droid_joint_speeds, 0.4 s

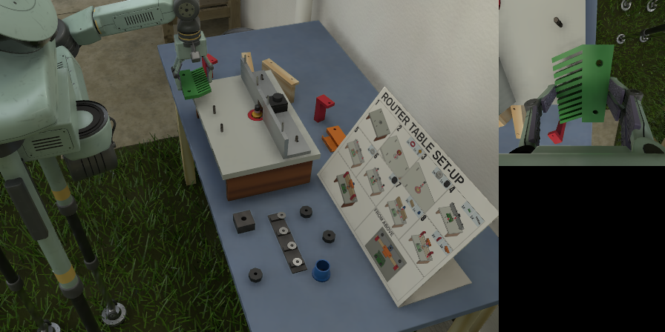R joints -102 106 73 109 70 100 79, 542 305 181, 0 1 -100, -100 2 0, 82. Torso joints 585. Base. Camera 344 -894 1030, 21 67 -71, 96 -29 1

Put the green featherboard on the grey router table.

[0.32, 0.14, -0.06, 0.21, -0.18, -0.09, -0.56, 0.40, 0.000, 0.000, 0.000, 0.000]
